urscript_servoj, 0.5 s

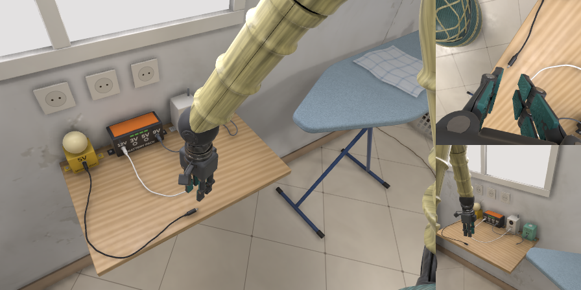R joints 151 1 5 126 -10 -26 106, 592 -186 107, 0 -1 -100, 100 -5 0, 28. Torso joints 508. Camera 314 155 752, 38 -57 -73, -80 -60 6
servoj([2.6393, 0.0175, 0.0958, 2.1927, -0.1696, -0.4527, 1.8484])
rq_move(190)
set_torso([0.508])

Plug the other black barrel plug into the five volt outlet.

servoj([2.5430, -0.0886, 0.1173, 2.1615, -0.0131, -0.3778, 2.0255])
